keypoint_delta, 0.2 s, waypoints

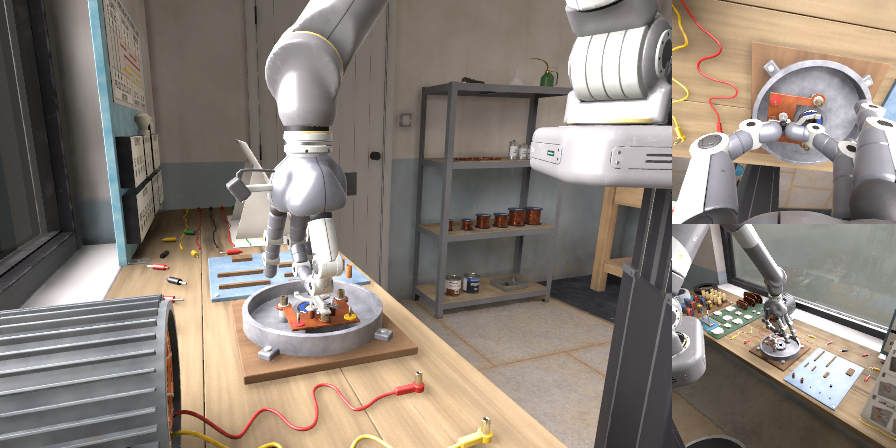R -34 204 524, 0 100 0, -39 0 92, 3, tips 0 -15 158, 30 100 175, 0 11 161, -30 100 175. Base. Camera 286, 0 22 98, 100 0 0

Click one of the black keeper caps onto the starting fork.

R499506500498500505502500497t500507496i500500500m500490495r500500500 B500500500
